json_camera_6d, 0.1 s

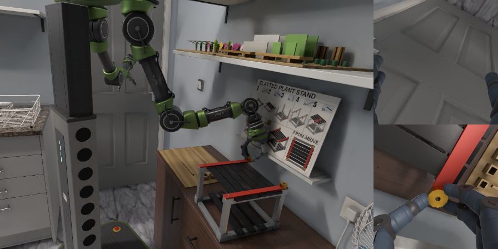R 296 151 1084, -15 92 36, -80 -33 50, 15, tips 0 -16 144, 12 17 146, -12 15 146. L -496 -316 1948, -6 68 73, -76 45 -47, 126, tips 0 75 145, 12 -74 147, -12 -74 147. Base. Camera 1471, 8 -94 -32
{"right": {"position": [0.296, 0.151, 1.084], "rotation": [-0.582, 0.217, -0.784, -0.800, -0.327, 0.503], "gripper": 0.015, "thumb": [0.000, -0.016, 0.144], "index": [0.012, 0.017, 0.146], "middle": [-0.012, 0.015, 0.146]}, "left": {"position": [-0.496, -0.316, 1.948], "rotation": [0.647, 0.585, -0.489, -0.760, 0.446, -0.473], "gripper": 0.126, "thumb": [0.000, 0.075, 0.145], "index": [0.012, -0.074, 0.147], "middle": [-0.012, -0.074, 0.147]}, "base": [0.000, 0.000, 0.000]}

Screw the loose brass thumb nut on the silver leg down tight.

{"right": {"position": [0.296, 0.151, 1.083], "rotation": [-0.756, 0.151, -0.637, -0.641, -0.370, 0.672], "gripper": 0.000, "thumb": [0.000, 0.007, 0.132], "index": [0.012, -0.002, 0.138], "middle": [-0.012, -0.001, 0.139]}, "left": {"position": [-0.497, -0.315, 1.947], "rotation": [0.647, 0.585, -0.489, -0.760, 0.446, -0.473], "gripper": 0.126, "thumb": [0.000, 0.075, 0.145], "index": [0.012, -0.074, 0.147], "middle": [-0.012, -0.074, 0.147]}, "base": [0.000, 0.000, 0.000]}
